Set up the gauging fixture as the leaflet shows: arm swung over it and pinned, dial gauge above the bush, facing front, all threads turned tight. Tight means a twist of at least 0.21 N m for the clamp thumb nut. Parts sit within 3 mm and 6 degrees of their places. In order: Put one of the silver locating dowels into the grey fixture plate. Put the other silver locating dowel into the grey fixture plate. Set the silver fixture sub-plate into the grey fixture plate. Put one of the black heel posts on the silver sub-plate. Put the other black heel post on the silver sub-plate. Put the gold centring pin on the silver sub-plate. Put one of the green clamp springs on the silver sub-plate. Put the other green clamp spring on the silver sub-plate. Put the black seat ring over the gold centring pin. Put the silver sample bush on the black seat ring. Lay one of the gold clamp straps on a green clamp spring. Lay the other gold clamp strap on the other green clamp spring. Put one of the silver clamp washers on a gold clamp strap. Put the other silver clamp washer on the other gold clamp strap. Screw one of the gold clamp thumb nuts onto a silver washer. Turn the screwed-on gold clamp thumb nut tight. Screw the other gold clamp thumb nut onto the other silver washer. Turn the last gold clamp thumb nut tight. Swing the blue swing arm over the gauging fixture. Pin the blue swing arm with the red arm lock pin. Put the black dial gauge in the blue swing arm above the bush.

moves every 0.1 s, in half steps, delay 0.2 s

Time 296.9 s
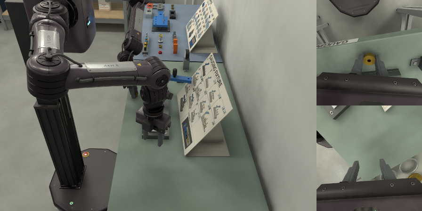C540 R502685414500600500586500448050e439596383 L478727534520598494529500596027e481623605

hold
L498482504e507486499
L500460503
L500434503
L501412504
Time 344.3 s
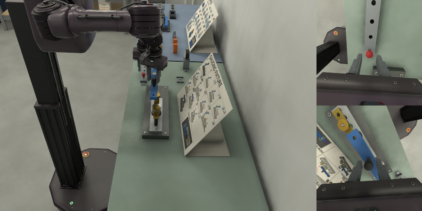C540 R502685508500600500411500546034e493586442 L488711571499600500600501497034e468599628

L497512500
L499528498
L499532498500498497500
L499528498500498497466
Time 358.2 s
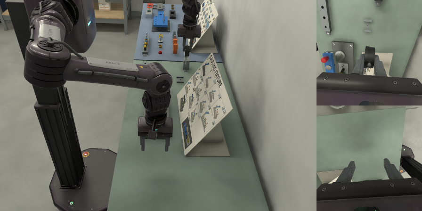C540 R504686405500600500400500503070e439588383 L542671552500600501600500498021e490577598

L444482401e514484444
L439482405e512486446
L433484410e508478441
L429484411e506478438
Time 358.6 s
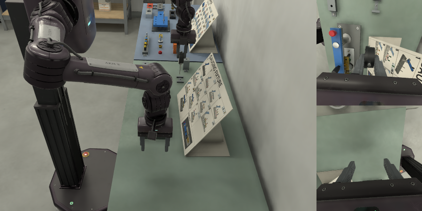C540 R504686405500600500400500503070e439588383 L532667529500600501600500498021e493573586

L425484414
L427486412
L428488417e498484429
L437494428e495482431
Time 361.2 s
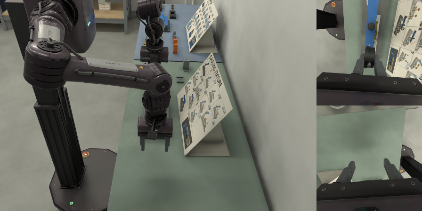C540 R504686405500600500400500503070e439588383 L503668491500600500600500498021e494570560

L497510503
L497508503
L497508503
L497510503
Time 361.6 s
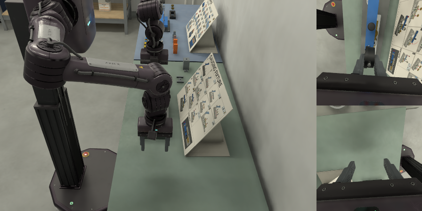C540 R504686405500600500400500503070e439588383 L503670491500600500600500498021e495572559

L497510503
L497508503
L497508503
L497508503
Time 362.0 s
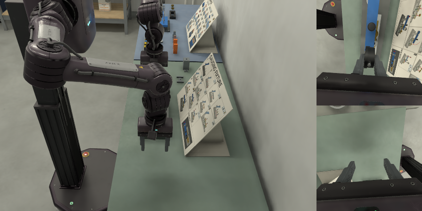C540 R504686405500600500400500503070e439588383 L503673491500600500600500498021e495573559

L497508503
L500510503
L500510503
L497510503
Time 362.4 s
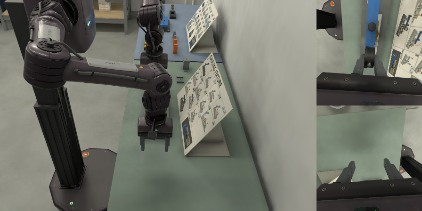C540 R504686405500600500400500503070e439588383 L503675491500600500600500498021e496575558

L497508503
L497508503
L497508503
L497510503
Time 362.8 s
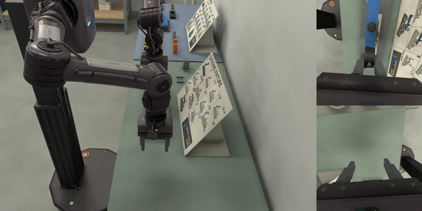C540 R504686405500600500400500503070e439588383 L503678491500600500600500498021e496576558

L497510503
L497508503
L497508503
L497510503
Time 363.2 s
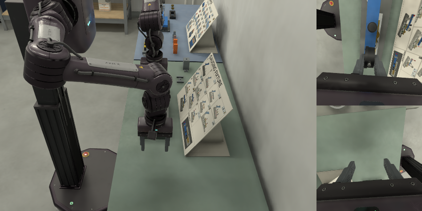C540 R504686405500600500400500503070e439588383 L502680491500600500600500498021e496578558

L498508501
L498506501e499502493
L497504503e498498491
hold
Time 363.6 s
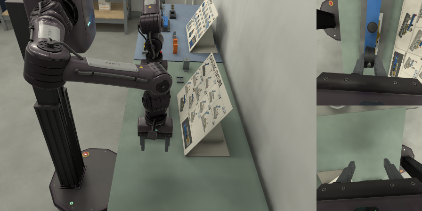C540 R504686405500600500400500503070e439588383 L503683491500600500600500498021e496579557

L497500503
hold
hold
L497500503499500498511
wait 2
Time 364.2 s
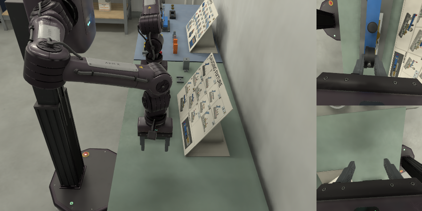C540 R504686405500600500400500503070e439588383 L502683491500600500600500498021e496579557

hold
hold
hold
L500488503
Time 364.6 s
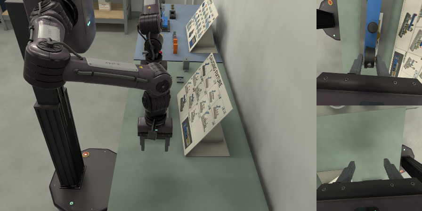C540 R504686405500600500400500503070e439588383 L502683491501600500600499498032e496579557

L498470504
L498454507500500500538
L497440513
L501446538
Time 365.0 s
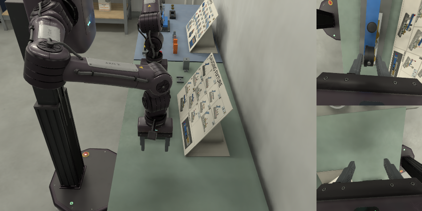C540 R504686405500600500400500503070e439588383 L502679491500600500600500498032e496576559

L502466574
L506486601e495482588
L508502616e489486596
L506512620
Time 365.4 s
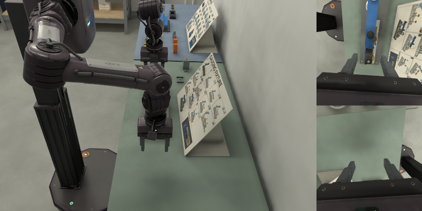C540 R504686405500600500400500503070e439588383 L503669502501600500600499498070e495570573

L506516620
L505518618
L505520618e463504590
L505522618e457504586
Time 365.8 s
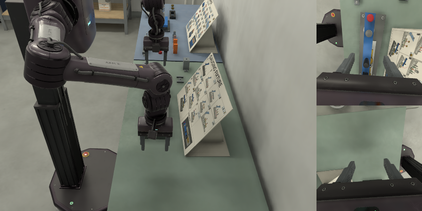C540 R504686405500600500400500503070e439588383 L505672528501600499600499498070e489570597

L506522617e453514584
L506524617e448536585
L506526617e441542583
L504528608e443544569
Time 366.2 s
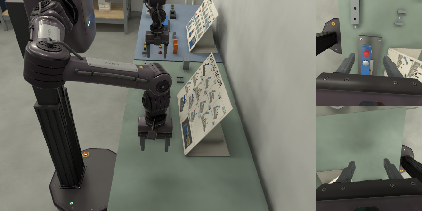C540 R504686405500600500400500503070e439588383 L507677554500600499600499497070e478574617

L504524593e450540552
L502522568e463536536
L502522543e481526518
L501516523
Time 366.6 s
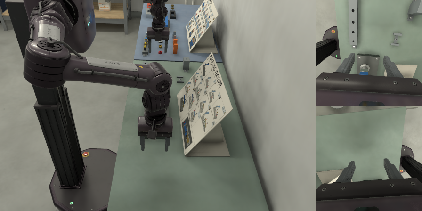C540 R504685406500600500400500503070e439588383 L508683576500600499600500498070e465583629

hold
hold
hold
hold
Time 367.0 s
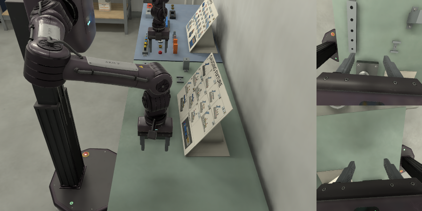C540 R504686405500600500400500503070e439588383 L508686580500600500600500498070e464585631

hold
hold
hold
hold
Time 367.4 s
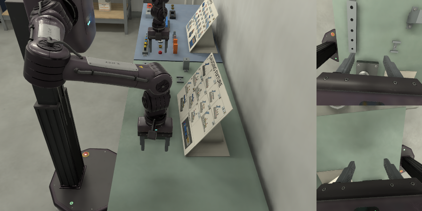C540 R504686405500600500400500503070e439588383 L508686580500600500600500498070e464585631

hold
hold
L497500500
hold
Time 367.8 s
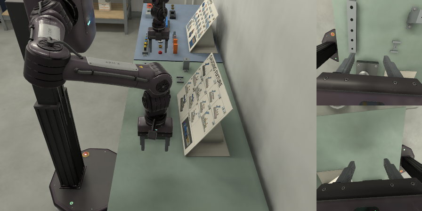C540 R504686405500600500400500503070e439588383 L508686580500600500600500498070e464585631

hold
hold
hold
hold
hold
hold
L498498501
done
